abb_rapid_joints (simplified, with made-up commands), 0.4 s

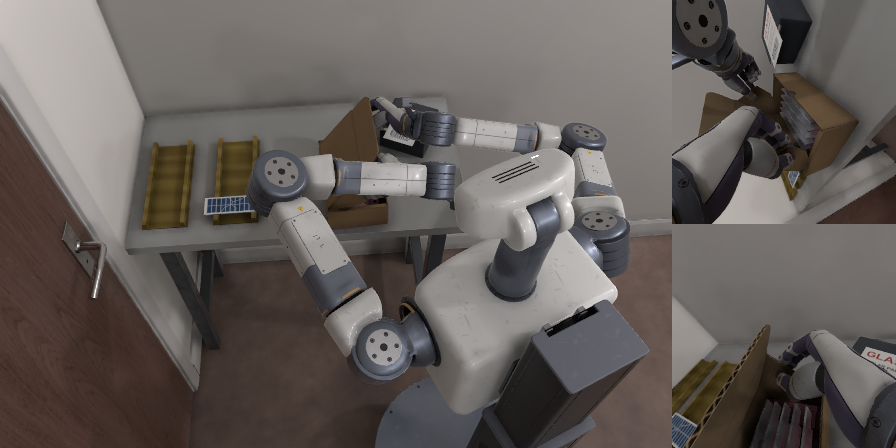R joints 65 38 -68 107 27 -51 119, 647 -23 931, 33 78 -52, 93 -37 4, 0, tips 17 45 121, 24 58 125, 6 58 125, -10 43 56, -22 42 50. L joints 107 9 -103 119 57 -106 62, 468 32 920, 28 67 -69, -89 45 8, 0, tips 16 -36 124, 21 -49 124, 5 -48 125, -12 -49 120, -27 -52 109. Torso joints 567. Base. Camera -284 435 2049, 52 -22 -83, -44 -90 -4
T_ROB_R: MoveAbsJ [65.3,37.7,-67.6,107.2,26.7,-51.1,118.7], v10, fine, tool0;
T_ROB_R: g_MoveTo 0.0;
T_ROB_R: Set_thumb [16.8,45.1,121.0];
T_ROB_R: Set_index [23.7,57.9,125.1];
T_ROB_R: Set_middle [5.9,58.3,124.7];
T_ROB_R: Set_ring [-10.1,43.1,55.8];
T_ROB_R: Set_little [-21.9,41.7,50.5];
T_ROB_L: MoveAbsJ [107.0,8.8,-103.2,118.8,57.5,-105.9,62.1], v10, fine, tool0;
T_ROB_L: g_MoveTo 0.0;
T_ROB_L: Set_thumb [15.9,-36.2,124.0];
T_ROB_L: Set_index [21.3,-49.3,123.7];
T_ROB_L: Set_middle [4.7,-48.0,125.0];
T_ROB_L: Set_ring [-12.1,-48.5,120.2];
T_ROB_L: Set_little [-27.1,-51.8,109.3];
Set_torso [567.2];
Set_base [0.0,0.0,0.0];

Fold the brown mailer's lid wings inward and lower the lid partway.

T_ROB_R: MoveAbsJ [65.3,37.5,-67.8,106.9,26.9,-51.2,118.5], v10, fine, tool0;
T_ROB_R: g_MoveTo 4.8;
T_ROB_R: Set_thumb [16.9,41.8,121.1];
T_ROB_R: Set_index [22.7,61.1,125.2];
T_ROB_R: Set_middle [6.0,61.3,124.5];
T_ROB_R: Set_ring [-10.1,43.1,54.9];
T_ROB_R: Set_little [-21.4,41.5,51.1];
T_ROB_L: MoveAbsJ [106.8,9.2,-103.2,118.9,57.4,-105.5,62.2], v10, fine, tool0;
T_ROB_L: Set_thumb [18.7,-57.2,115.9];
T_ROB_L: Set_index [20.2,-40.4,119.6];
T_ROB_L: Set_middle [4.7,-41.5,120.7];
T_ROB_L: Set_ring [-11.6,-47.6,119.8];
T_ROB_L: Set_little [-36.0,-50.5,109.1];
Set_base [0.1,0.1,0.0];
